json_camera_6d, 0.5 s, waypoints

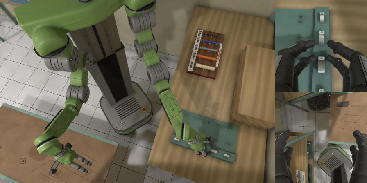R -313 363 913, 20 63 75, -92 -14 36, 126, tips 18 -74 147, 18 74 147, -18 74 147, -18 -74 147. L 374 305 976, 66 49 57, -33 87 -36, 23, tips 18 19 147, 18 -19 147, -18 -19 146, -18 19 147. Base. Camera 1094, -7 -41 -91
{"right": {"position": [-0.313, 0.363, 0.913], "rotation": [-0.337, 0.763, -0.551, -0.920, -0.142, 0.365], "gripper": 0.126, "thumb": [0.018, -0.074, 0.147], "index": [0.018, 0.074, 0.147], "middle": [-0.018, 0.074, 0.147], "ring": [-0.018, -0.074, 0.147]}, "left": {"position": [0.374, 0.305, 0.976], "rotation": [0.673, -0.050, -0.737, -0.334, 0.869, -0.364], "gripper": 0.023, "thumb": [0.018, 0.019, 0.147], "index": [0.018, -0.019, 0.147], "middle": [-0.018, -0.019, 0.146], "ring": [-0.018, 0.019, 0.147]}, "base": [0.000, 0.000, 0.000]}

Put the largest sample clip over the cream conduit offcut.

{"right": {"position": [-0.313, 0.363, 0.913], "rotation": [-0.337, 0.763, -0.552, -0.920, -0.142, 0.365], "gripper": 0.126, "thumb": [0.018, -0.074, 0.147], "index": [0.018, 0.074, 0.147], "middle": [-0.018, 0.074, 0.147], "ring": [-0.018, -0.074, 0.147]}, "left": {"position": [0.373, 0.306, 0.975], "rotation": [0.672, -0.050, -0.738, -0.336, 0.869, -0.365], "gripper": 0.012, "thumb": [0.018, 0.013, 0.147], "index": [0.018, -0.014, 0.147], "middle": [-0.018, -0.015, 0.146], "ring": [-0.018, 0.014, 0.147]}, "base": [0.000, 0.000, 0.000]}
